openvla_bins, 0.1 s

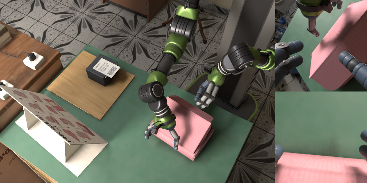R 100 205 1192, -5 80 60, -86 -34 38, 109, tips 0 -64 145, 12 63 147, -12 62 147. L 241 36 1126, -53 82 24, -3 -30 95, 50, tips 0 34 146, 12 -33 147, -12 -33 146. Base. Camera 1989, -4 -55 -83

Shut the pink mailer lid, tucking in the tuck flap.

127 129 130 128 128 128 222 128 128 128 128 128 128 128 128 128 128 128 128 128 128 128 102 128 128 128 128 128 128 128 128 128 128 128 128
